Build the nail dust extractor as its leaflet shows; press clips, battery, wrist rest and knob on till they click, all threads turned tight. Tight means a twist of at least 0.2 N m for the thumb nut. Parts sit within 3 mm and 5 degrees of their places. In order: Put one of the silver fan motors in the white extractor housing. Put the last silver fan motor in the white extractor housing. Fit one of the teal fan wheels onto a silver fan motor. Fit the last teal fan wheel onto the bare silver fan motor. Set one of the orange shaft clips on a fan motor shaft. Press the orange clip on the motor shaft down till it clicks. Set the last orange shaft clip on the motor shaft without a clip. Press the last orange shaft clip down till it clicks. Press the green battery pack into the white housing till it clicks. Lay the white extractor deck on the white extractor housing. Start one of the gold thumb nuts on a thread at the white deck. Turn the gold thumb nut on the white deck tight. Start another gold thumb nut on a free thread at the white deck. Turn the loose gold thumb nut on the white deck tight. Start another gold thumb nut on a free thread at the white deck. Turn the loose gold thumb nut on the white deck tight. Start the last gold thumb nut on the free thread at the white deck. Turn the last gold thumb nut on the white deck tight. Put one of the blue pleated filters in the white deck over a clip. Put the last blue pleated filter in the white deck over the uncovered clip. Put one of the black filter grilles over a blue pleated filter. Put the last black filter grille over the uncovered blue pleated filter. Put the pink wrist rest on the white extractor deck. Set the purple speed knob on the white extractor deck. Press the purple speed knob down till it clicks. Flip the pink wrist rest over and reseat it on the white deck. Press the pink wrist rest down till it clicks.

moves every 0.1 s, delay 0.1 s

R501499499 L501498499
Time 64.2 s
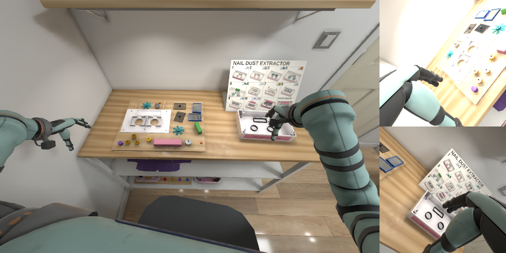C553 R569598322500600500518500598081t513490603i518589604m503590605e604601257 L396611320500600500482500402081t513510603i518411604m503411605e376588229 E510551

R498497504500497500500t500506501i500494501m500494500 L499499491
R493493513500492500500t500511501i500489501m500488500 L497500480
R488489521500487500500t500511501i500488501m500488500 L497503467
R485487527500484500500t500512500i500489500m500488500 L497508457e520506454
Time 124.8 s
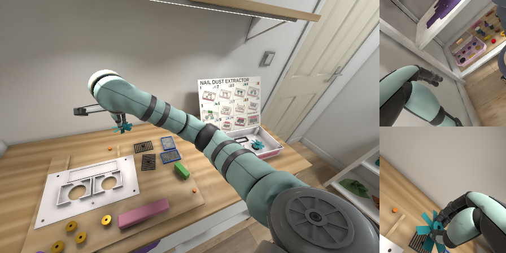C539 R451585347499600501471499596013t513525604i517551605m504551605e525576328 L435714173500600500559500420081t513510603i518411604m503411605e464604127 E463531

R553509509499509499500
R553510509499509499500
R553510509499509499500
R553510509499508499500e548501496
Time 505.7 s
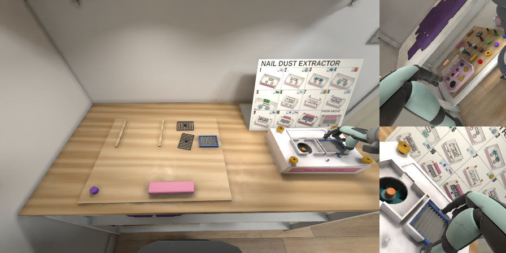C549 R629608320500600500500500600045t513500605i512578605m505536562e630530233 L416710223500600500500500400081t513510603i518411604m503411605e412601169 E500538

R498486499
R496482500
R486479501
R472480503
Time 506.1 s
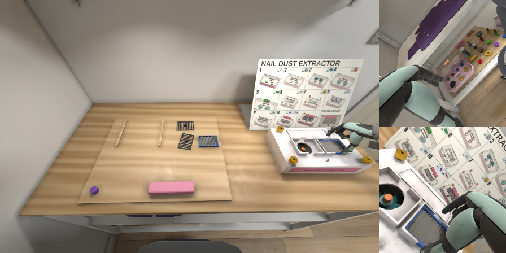C549 R629602320500600500500500600045t513500605i512578605m505536562e630527232 L416710223500600500500500400081t513510603i518411604m503411605e412601169 E500538

R460486505
R453495506
R450502507
R449506507
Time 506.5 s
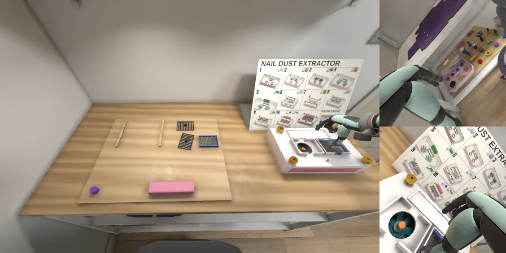C548 R613597323500600500500500600045t513500605i512578605m505536562e630527233 L416710223500600500500500400081t513510603i518411604m503411605e412601169 E500538

R450507507e502526524
R450507507
R449507506
R449507506
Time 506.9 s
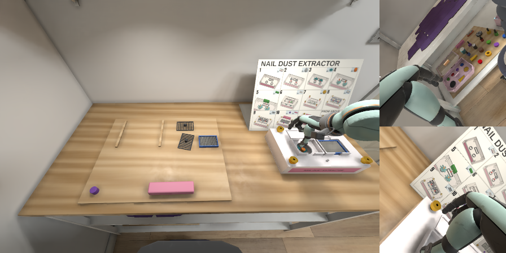C548 R591601326500600500500500600045t513500605i512578605m505536562e631539243 L416711223500600500500500400081t513510603i518411604m503411605e412601169 E500538

R450507506
R450508506500499500500
R450507506
R450507506
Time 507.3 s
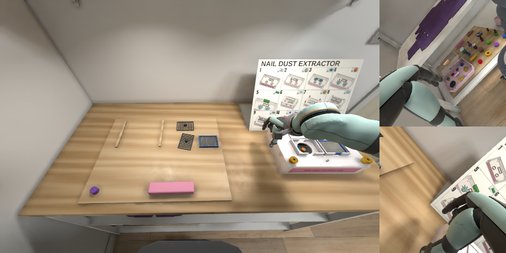C548 R569605329500600500499500600045t513500605i512578605m505536562e626554258 L416711223500600500500500400081t513510603i518411604m503411605e412601169 E500538

R450507506
R450507506
R450507506
R451507506
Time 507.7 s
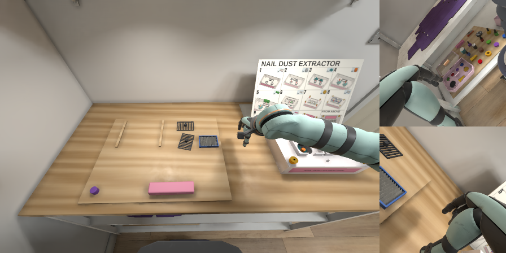C549 R547609333500600500499500600045t513500605i512578605m505536562e614565275 L416711223500600500500500400081t513510603i518411604m503411605e412601169 E500538

R454507505
R459506505
R466504504
R475503502
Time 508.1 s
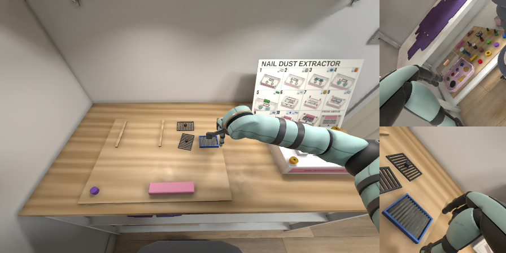C549 R527613336500600500499500600045t513500605i512578605m505536562e598571286 L416711223500600500500500400081t513510603i518411604m503411605e412601169 E500538

R484502501
hold
hold
R501498499
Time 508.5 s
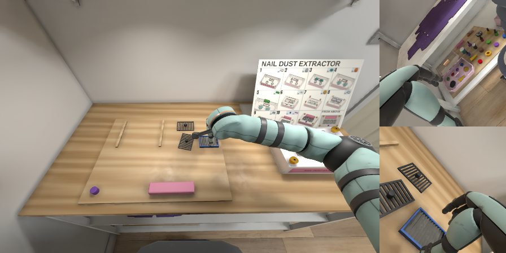C549 R519614337500600500499500600045t513500605i512578605m505536562e591573290 L416711223500600500500500400081t513510603i518411604m503411605e412601169 E500538

R501498499500499500500
hold
hold
R500503499t500499500i500502500
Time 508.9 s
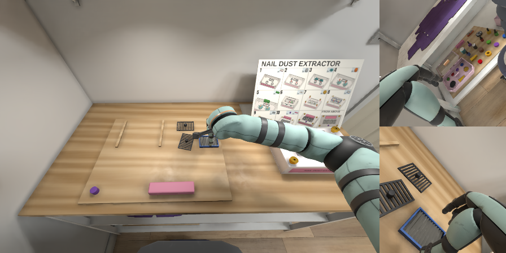C549 R519614337500600500498500600045t513500605i512578605m505536562e591573290 L416711223500600500500500400081t513510603i518411604m503411605e412601169 E500538

R500508499
R501510499t500499500
R501511499
R500510499
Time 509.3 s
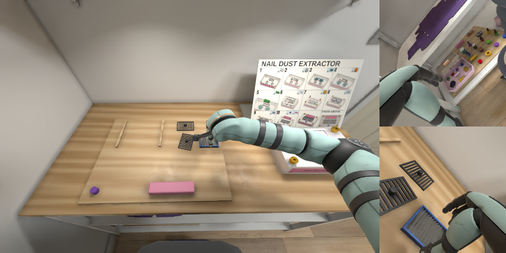C549 R519617337500600500498500600047t513499605i512580605m505536562e591575289 L416711223500600500500500400081t513510603i518411604m503411605e412601169 E500538

R500508500
R501506500
R501504499
R500502499
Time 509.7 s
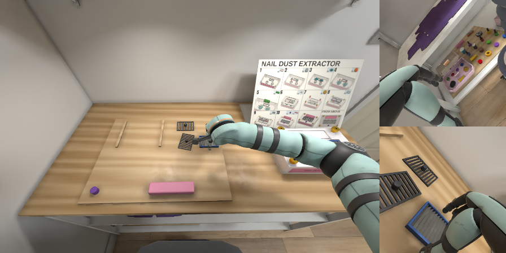C549 R519622337500600500498500600047t512499605i512580605m505536562e591578288 L416711223500600500500500400081t513510603i518411604m503411605e412601169 E500538

R500500499
Re501497501
hold
hold
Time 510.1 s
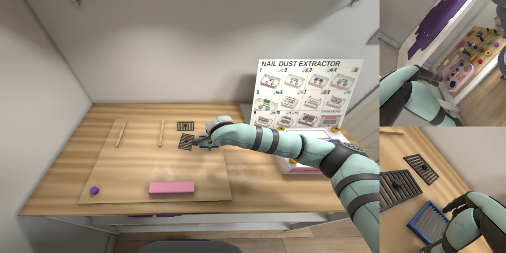C549 R519622337500600500498500600047t512499605i512580605m505536562e591577288 L416711223500600500500500400081t513510603i518411604m503411605e412601169 E500538

hold
hold
hold
R501499499
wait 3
Rt500504500i500495500
hold
Rt500504500
